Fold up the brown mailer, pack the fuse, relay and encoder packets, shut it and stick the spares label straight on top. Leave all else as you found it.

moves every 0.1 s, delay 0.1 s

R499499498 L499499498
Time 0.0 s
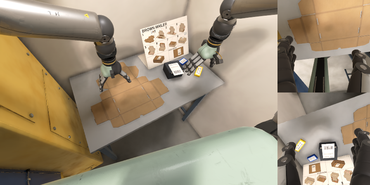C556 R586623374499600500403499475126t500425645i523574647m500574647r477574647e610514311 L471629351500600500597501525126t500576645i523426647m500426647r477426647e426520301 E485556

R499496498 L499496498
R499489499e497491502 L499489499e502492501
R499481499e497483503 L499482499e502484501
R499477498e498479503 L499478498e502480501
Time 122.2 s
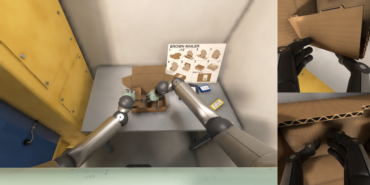C554 R525690372482595524402483491015t500483645i523516647m500515647r477515647e581617290 L488677365501579562485561422050t500535645i523466647m500467647r477467647e433633260 E500554

Ri500488497 L507502503500513513500
L507502502500513512500
L506502502499513512500
L506502502499513512500
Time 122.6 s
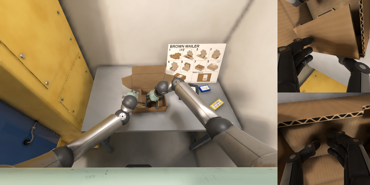C554 R525690372482595524402484491015t500483645i523516647m500515647r477515647e581617290 L491677365498579562459556428050t500535645i523466647m500467647r477467647e430631267 E500554

L507501502499513512500i500502500
Ri500487497 L506501502499513512500
L505502502499514511500
L504502502499513510500
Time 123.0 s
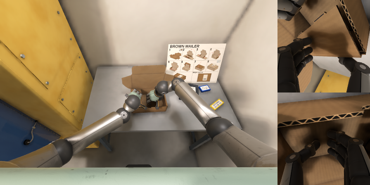C554 R525690372482595524402484491015t500483645i523516647m500515647r477515647e581617290 L493677366496579561436545438051t500535645i523466647m500467647r477467647e428628273 E500554

L504503502499513510500i500502500
L504502503500513510500
L504502502499513510500t500499501
Ri500486497 L504502502499513510500i500502500
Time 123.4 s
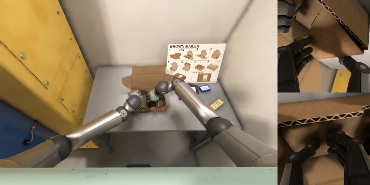C554 R525690372482595524402484491015t500483645i523516647m500515647r477515647e581617290 L494678366496579562419534453051t500535645i523466647m500467647r477467647e426626276 E500554

L504502502499513510500i500503499
Rt500498502 L503503502499514511500t500498500
L502503503499515512500
Rt500498502 L502502504499515512500
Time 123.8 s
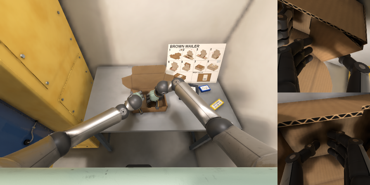C554 R525690372482595524402484491015t500483645i523516647m500515647r477515647e581617290 L495679367497579561406519471052t500536646i523468646m500467647r477467647e425624279 E500554

L502502503499514511500t500497499
Ri500486496 L502502502499514511500i500501500
Ri500485496 L501502504503512509500
L499502507509508504500
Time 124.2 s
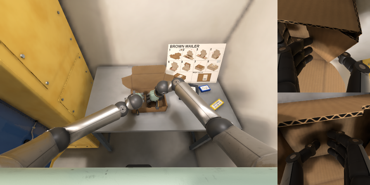C554 R525690372482595524402484491014t500483645i523515647m500515647r477515647e581617290 L496680368496579562400502491051t500536645i523468646m500467647r477467647e424622283 E500554

L497502509512505501500
Rt500496502i500491498 L496502509513503501500i500500501
Ri500492498 L495503509514503501500t500497500
Rt500495502i500493499 L495503509514503500500
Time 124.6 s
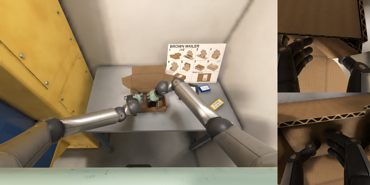C554 R525690372483595524402484491013t500484645i523511645m500515647r477515647e581617290 L495680372499566575400500499050t500534645i523467647m500467647r477467647e419615289 E500554

L496502507511503500500
Ri500494499 Lt500499500
Ri500495499
Rt500494502i500496500 Lt500502500
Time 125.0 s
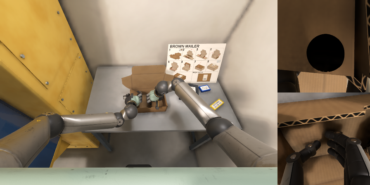C554 R525690371483595524402484491013t500484645i523511645m500515647r477515647e581617290 L493681374502556583400501502048t500533645i523466647m500467647r477467647e419612293 E500554

Ri500497500 Li500503499
Ri500497500
Ri500498501 Lt500490500i500499500m500509500
Ri500499501 Lt500486500i500509500m500507501
Rt500493503i500500502 Li500507501m500513497
Lt500487500m500513497
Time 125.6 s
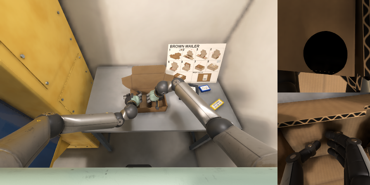C554 R525690371482595524402484491013t500484644i523511645m500515647r477515647e581617290 L493681374502556583400500502037t500527645i523467647m500473647r477467647e419612293 E500554

Ri500501502 Lt500487500m500513497
Ri500502502 Lt500486499m500513496
Rt500492503i500503503 Lt500484497i500504500m500512495
Ri500504503 Lt500480494m500512495
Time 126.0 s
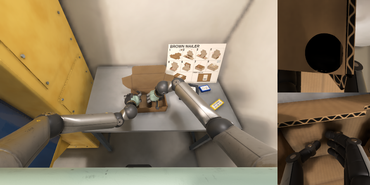C554 R525690372483596524402484491014t500484644i523511645m500515647r477515647e581617290 L492681374502556583400500502017t500522647i523469648m500488643r477467647e419612293 E500554

Ri500505503 Lt500479491m500512494
hold
Ri500506504 Lt500498497m500511494
Rt500491503i500507504 Lt500498496
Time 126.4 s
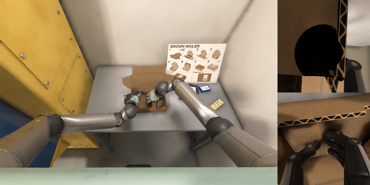C554 R526690371483596524402485491014t500484644i523511645m500515647r477515647e581617290 L492681374501556583400500501009t500518646i523473648m500492641r477467647e419612293 E500554

Ri500508504 Lt500498496
Ri500509504 Lt500493495
Lt500488495
Ri500510505 L503500499t500483495
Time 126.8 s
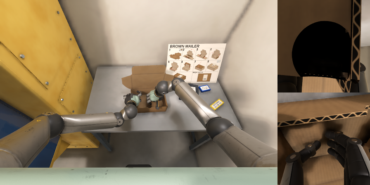C554 R525690371482596524402484491013t500484644i523512645m500515647r477515647e581617290 L492681374502556583400500502010t500523644i523473648m500496639r477467647e419612293 E500554

L500504498500502500500
Ri500511505 L498508496500503500500
Ri500512505 L499512496t500495501
L500515496t500494502
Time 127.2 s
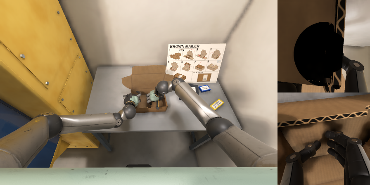C554 R525690372482595524402484491013t500484644i523512645m500515647r477515647e581617290 L492681374504555583400501504009t500519644i523473648m500493639r477467647e418612293 E500554

Ri500513506 L501513497t500493502
Rt500490504i500514506 L499509499t500489500
Ri500514506 Lt500485497
Ri500515506 Lt500482493
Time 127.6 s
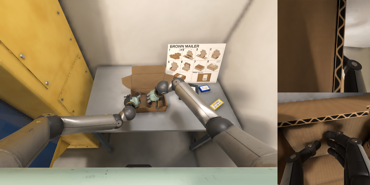C554 R525690372482595524402484491013t500485644i523513645m500515647r477515647e580617291 L492683374504555583400501504012t500521648i523473648m500492640r477467647e418613293 E500554

hold
Rt500489503i500516506
hold
Ri500517506 Lt500498497i500511499m500508499
Ri500518506 Lt500497495i500513496m500512494
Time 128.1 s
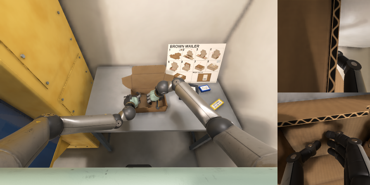C554 R525690372482595524402484490013t500485645i523513646m500515647r477515647e581617291 L491684374504555583400501504012t500519647i523473648m500490640r477467647e418612293 E500554

Rt500488503 Lt500498495i500513496
Ri500519506 Lt500494495i500513496
Lt500490495i500513496
Ri500519506 Lt500485496i500513495m500510495
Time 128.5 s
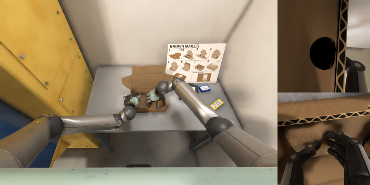C554 R525690372482596523402484490013t500485644i523514646m500515647r477515647e580617290 L492684374504556583400501505013t500523644i523482646m500493639r477467647e418613292 E500554

Lt500485497i500513495
Rt500488503i500520506 Lt500487499i500512495m500510494
Lt500489500
hold
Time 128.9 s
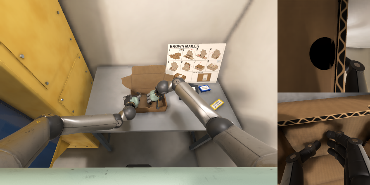C554 R525690371482596523402484490013t500484644i523514646m500515647r477515647e580617290 L492684374504556583400501504012t500522645i523484646m500493639r477467647e418613292 E500554

Ri500521506
hold
hold
Ri500522507 L499509499500502501500
L500513499500504501500
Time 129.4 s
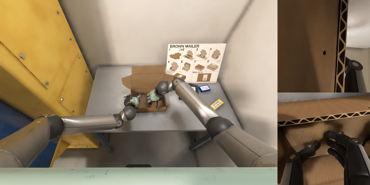C554 R525690372482596524402484490014t500484644i523514646m500515647r477515647e580617290 L492684373504556583400501504012t500522647i523484646m500493639r477467647e418613292 E500554

L500516498
R500515497i500522506 L499519498
Rt500491503 L499521498
Rt500492503 L499524498
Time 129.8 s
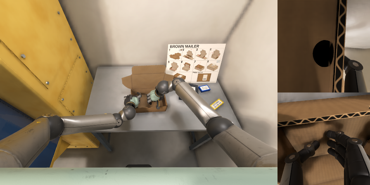C554 R526690372482595524402484490016t500482645i523515647m500515647r477515647e581617291 L492685375505556582400501506011t500523647i523486645m500494638r477467647e418613293 E500554

L498526498
Rt500493503 L498527498t500492497i500507497
Ri500523506 Lt500488494i500507496m500508495
Rt500493502 Lt500487494i500507497m500508495
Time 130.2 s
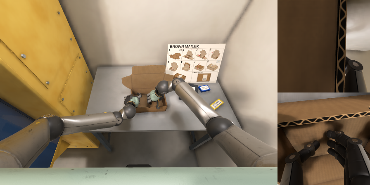C554 R526690373482595524402484490016t500482645i523515647m500515647r477515647e580617292 L492686375505560580400500506009t500524647i523492643m500497636r477467647e418613293 E500554

Rt500493502 L498524499t500483493i500506497m500507495
Rt500494502 Lt500479491m500507495
Lt500477490i500504498m500508494
Ri500522505
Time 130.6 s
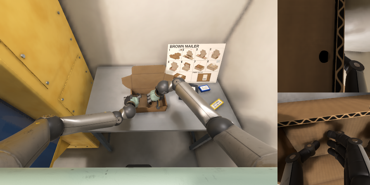C554 R526690373482595524402484490015t500482645i523515647m500515647r477515647e581617292 L492687375505561579400500506006t500522645i523497640m500499635r477467647e418614292 E500554

L500521498
Rt500495502 L500522498t500495500i500505497
Ri500522505 L500524498t500491500i500507496m500509494
L500526498t500488499i500508495
L499528498t500485498i500508495m500509493
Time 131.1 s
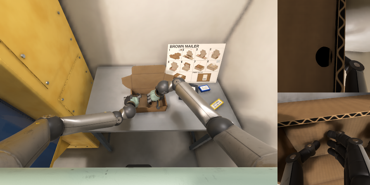C554 R526690373482595524402484490015t500483645i523516647m500515647r477515647e581617292 L492687375505561579400501506006t500523646i523498639m500500634r477467647e418614292 E500554

Lt500482496i500508495
Rt500495501 Lt500479493i500509494
hold
Ri500521505
L499527498t500497499i500507496m500507495
L499519498t500499500i500503499m500503499
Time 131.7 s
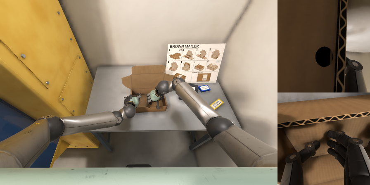C554 R526690373482595524402484491015t500483645i523516646m500515647r477515647e581617292 L492687375505561579400502505005t500522647i523499639m500499634r477467647e418614292 E500554

Rt500496502 L499510498t500501500i500499500m500500501
L499501498m500499500r500499500
L498493499t500499500m500499500r500498500
Rt500495502i500519506 L497489499t500500499i500499500m500499500
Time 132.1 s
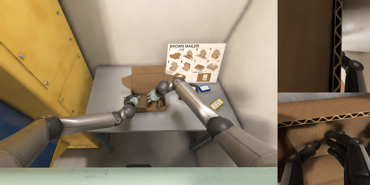C554 R526690372482596523402484490014t500484644i523517646m500515647r477515647e580617290 L492687373505560579400500507009t500525647i523497640m500498635r477467647e417613291 E500554

L496488500t500502499i500494501m500494502r500496500
R500513495501502495500 L496490501t500504499i500492502m500492503r500496500
R501510493501502491500i500518506 L496491501i500493501m500493502r500498500
R501507493501501492500 L497488500t500502500i500496501m500496502e493493504
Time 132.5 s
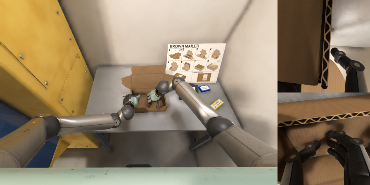C554 R526690371484596523401486491015t500483645i523518647m500515647r477515647e580617290 L491682373506556582400500507015t500526646i523492641m500493637r477464647e414612291 E500554

R500504494t500501500i500516505 L498486500t500502499i500492502m500494504r500502500
R500504494t500503499i500514504 L499490499t500500499i500491503m500492506
Ri500513503 Li500491504m500491506r500503500
Ri500511503 L500499498500500500500t500499499i500493503m500492504r500503500
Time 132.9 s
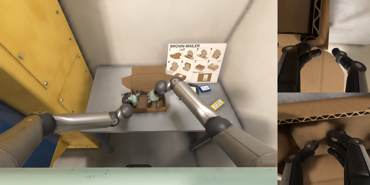C554 R527689370490597524401492492017t500480646i523521649m500515647r477515647e580617289 L490677372506556583400500508025t500528646i523484643m500486641r477464647e412609291 E500554

Ri500507502 Lt500499499m500494503r500504500
Ri500503501 Lt500499500i500497501m500495502
Ri500501501 Lt500499500r500504500
Ri500499500 L500501500
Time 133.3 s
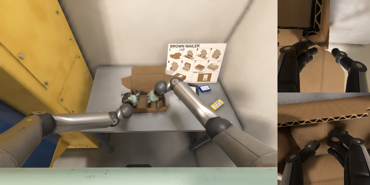C554 R527689370490597524401492492015t500482645i523525650m500515647r477515647e580617289 L490677372506556583400500508032t500527645i523477646m500478646r477467647e412609292 E500554

R500502496t500497500i500501500m500504500r500503500 L501495497498496500500r500503500
R500494497t500494500i500504499m500507500r500507500 L504485491494489500500i500499500r500503500
R500483498501500499500t500491500i500508498m500510500r500510500 L503476486491488500500r500504500
R500470499t500489500m500511500r500512500 L499471483491494500500
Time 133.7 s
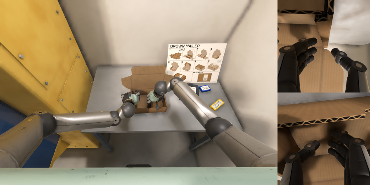C554 R527688369491597524401492492020t500481645i523525650m500518647r477517647e580617288 L490674370500559580400500500033t500527645i523476646m500476646r477471647e414609291 E500554

R501466497503501499500t500488500i500506498m500512500r500512500 L493473483492499499500r500503500
R501465497507501497500t500487500i500507499m500512500r500512500 L489478484493501498500r500503500
R504468496510501496500t500488500i500507499m500511500r500511500 L486484486495502497500r500502500
R509472495512502495500 L485489487496502497500
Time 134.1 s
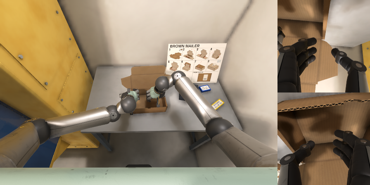C554 R527675368493595530400495493045t500469645i523533647m500531647r477531647e580617288 L488663363498569572400501495033t500527645i523476646m500476646r477474647e408613284 E500554

R526482495509507501500 L485492488497502497500
R551493496505516513500 L485494488498502497500
R569499496502522522500 L483497487498502497500
R574502494500524524500m500501500e543500456 L483498487497501497500
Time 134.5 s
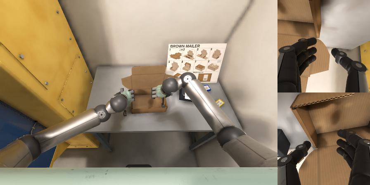C554 R540667367494590543401490505059t500461645i523538647m500538647r477538647e593619279 L481659358503573568400506499033t500527645i523476646m500476646r477475647e403618270 E500554

R573502493497524523500e532498463 L482499487497500498500
R573503493494523523500e526494475 L479501487498500498500
R573502495491522523500e527486487 L478502487498499498500
R573502496490522522500e534474496 L478501487498499497500
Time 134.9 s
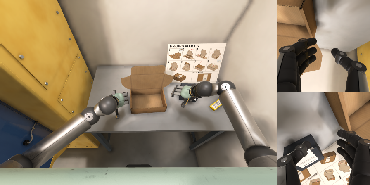C554 R571668365477587544418458540060t500460645i523538647m500538647r477538647e608618263 L472659353507575565400510499033t500527645i523476646m500476646r477475647e400623256 E500554

R573500499492520519500e534470501 L478501486498498497500e506509468
R572498504495518515500e524476505 L479501485497498498500e508509470
R569499510498517509500 L479500484498498498500e508506472
R562504516499515502500 L479500485498497498500
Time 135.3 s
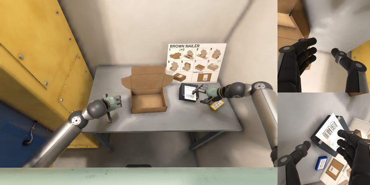C554 R604668365464583542450445567060t500460645i523538647m500538647r477538647e621607262 L463659347509577563401513497033t500527645i523476646m500476646r477475647e402626242 E500554

R552510518498512496500 L479500485498497498500
R542516516494508490500 L480499485499497497500
R532520509490504487500 L482497485499497496500
R525519501487500486500 L484495485499497496500
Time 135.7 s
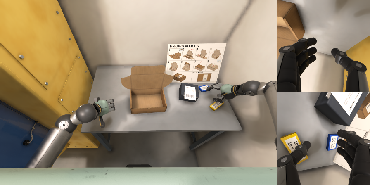C554 R628673373474586544461449577061t500460645i523538647m500538647r477538647e622600273 L454659340509579561402517492033t500527645i523476646m500476646r477475647e404628230 E500554

R521515493484497486500 L489496487500498497500
R517509485482494486500 L495498493
R511503479480494488500
R506498475479494490500
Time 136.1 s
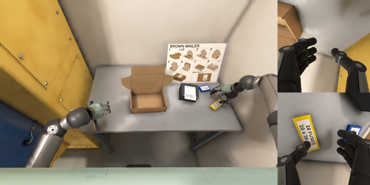C554 R638680371491597522450477584061t500460645i523538647m500538647r477538647e618592288 L450658335511578561403521490033t500527645i523476646m500476646r477475647e406628224 E500554

R502495479484495492500
R499496489492498496500
hold
R498498498
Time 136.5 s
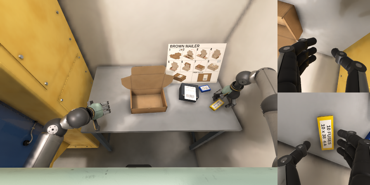C554 R641680363501600500444501583061t500460645i523538647m500538647r477538647e614585296 L450658335511578561403521490033t500527645i523476646m500476646r477475647e407628224 E500554

hold
hold
hold
R498498498 L498500498
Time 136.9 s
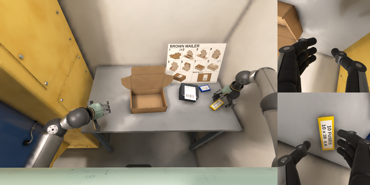C554 R641680363501600499444501583061t500460645i523538647m500538647r477538647e613585297 L450658336511578561403521490033t500527645i523476646m500476646r477475647e406628224 E500554

R498497497
L498499498
hold
hold
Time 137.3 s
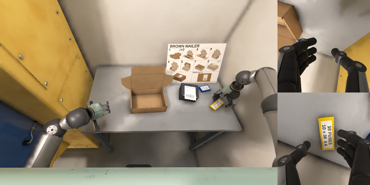C554 R641680362502600499444501583061t500460645i523538647m500538647r477538647e614586296 L450657335511578561403521490033t500527645i523476646m500476646r477475647e406628223 E500554

R499509504501499501500e489497511
R500520508e481492520
R498524505500499501500e483495516
R497522501e490506504
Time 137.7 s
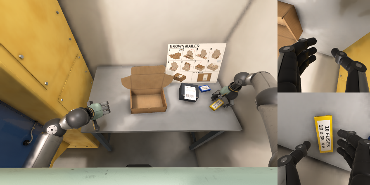C554 R641685365500600500443500582061t500460645i523538647m500538647r477538647e610584300 L450658335511578561403521490033t500527645i523476646m500476646r477475647e406628224 E500554

R499518498
R500513497
R500506498
hold
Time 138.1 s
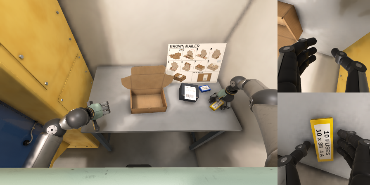C554 R641693366499600501443499582060t500460645i523538647m500538647r477538647e607587301 L450657335511578561403521490033t500527645i523476646m500476646r477475647e406628223 E500554

hold
hold
Rt500502499i500498500m500498500r500498500
Rt500505499i500495500m500495500r500495500
Re499507497
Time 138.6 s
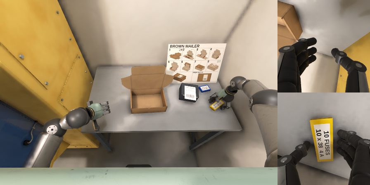C554 R641693366499600501443499582060t500460645i523538646m500538646r477538646e608587301 L450658335511578561403521490033t500527645i523476646m500476646r477475647e407628224 E500554

Rt500505500i500495500m500495500r500495500
Rt500505500i500495500m500495500r500495500
Rt500505500i500495500m500495500r500495500
Rt500505500i500495500m500495500r500495500
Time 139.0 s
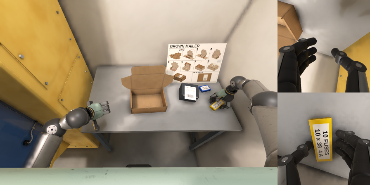C554 R641692366499600501443499582051t500466645i523534646m500534646r477533646e608588300 L450657335511578561403521490033t500527645i523476646m500476646r477475647e407628224 E500554

Rt500505500i500495500m500495500r500495500
Rt500505500i500495500m500495500r500495500
Rt500505500i500495500m500495500r500495500
Rt500499500i500495500m500495500r500499500
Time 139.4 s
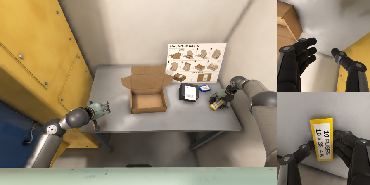C554 R641692366499600501443499582042t500470645i523530646m500530646r477529647e608588300 L450657335511578561403521490033t500527645i523476646m500476646r477475647e407628224 E500554

Rt500501500i500501500m500500501
Rt500505499i500499500m500498500r500497500
Rt500512497i500497499m500496499r500495499
Rt500515496i500494499m500494499r500493499
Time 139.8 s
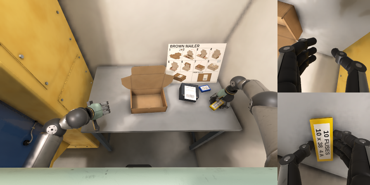C554 R641692366500600501443499582040t500470645i523528646m500528647r477528647e608588300 L450657335511578561403521490033t500527645i523476646m500476646r477475647e407628224 E500554

Rt500513496r500493498
Ri500492498m500492498r500492498
hold
Rt500512497
